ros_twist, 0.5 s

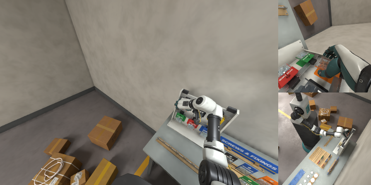R 663 -50 223, 61 -17 -77, 6 98 -17, 57, tips 15 10 124, 21 82 125, 4 83 125, -13 83 122, -28 85 109. Base. Camera 72 35 750, 72 35 -60, 43 -90 0

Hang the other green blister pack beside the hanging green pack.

twist: {linear: {x: -0.146, y: -0.051, z: 0.006}, angular: {x: 0.00, y: 0.00, z: 0.00}}
gripper: {position: 0.060}
thumb: {thumb_x: 0.000, thumb_y: 0.000, thumb_z: 0.000}
index: {index_x: 0.000, index_y: 0.000, index_z: 0.000}
middle: {middle_x: -0.002, middle_y: 0.001, middle_z: 0.000}
ring: {ring_x: 0.000, ring_y: 0.000, ring_z: 0.000}
little: {little_x: 0.000, little_y: 0.000, little_z: 0.000}
cmd_vel: {linear: {x: 0.000, y: 0.000}, angular: {z: 0.000}}
